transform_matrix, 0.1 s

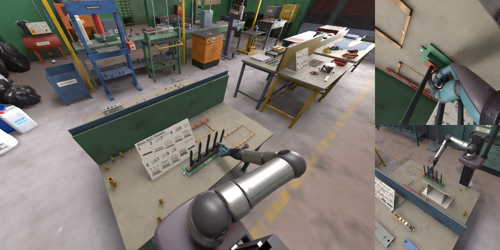R 438 -429 105, 99 10 -3, -3 0 -100, 12, tips 15 33 124, 23 60 125, 7 61 125, -10 41 66, -21 39 59. Base. Head -31 45. Camera 11 108 964, 61 -36 -71, -52 -86 0
matrix: 0.104 -0.026 0.994 0.438 -0.995 -0.001 0.104 -0.429 -0.002 -1.000 -0.026 0.105; gripper: 0.012; thumb: 0.015 0.033 0.124; index: 0.023 0.060 0.125; middle: 0.007 0.061 0.125; ring: -0.010 0.041 0.066; little: -0.021 0.039 0.059
base: 0.000 0.000 0.000
head: -0.542 0.784

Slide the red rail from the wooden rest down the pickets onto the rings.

matrix: 0.104 -0.026 0.994 0.418 -0.995 -0.001 0.104 -0.430 -0.002 -1.000 -0.026 0.105; ring: -0.010 0.040 0.066; little: -0.021 0.040 0.059
head: -0.541 0.785
